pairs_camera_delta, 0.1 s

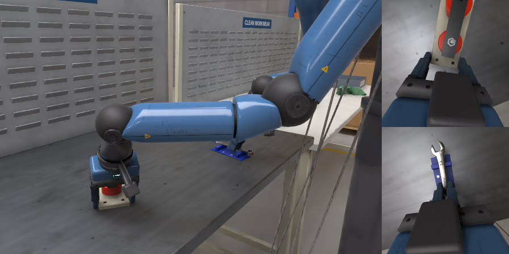R 144 61 1069, -31 77 55, 72 -19 66, 12. L -175 162 746, -17 75 63, 93 -8 35, 70. Base. Camera 391, 2 -96 -28

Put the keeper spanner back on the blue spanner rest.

R: position x=+0 y=+5 z=+1 rotation rx=-0.1 ry=-0.1 rz=+0.1 grip=-12 | L: position x=-2 y=+1 z=-1 rotation rx=+0.0 ry=-1.3 rz=-0.3 grip=-10 | base forward=+0 left=+0 turn_left=+0.0
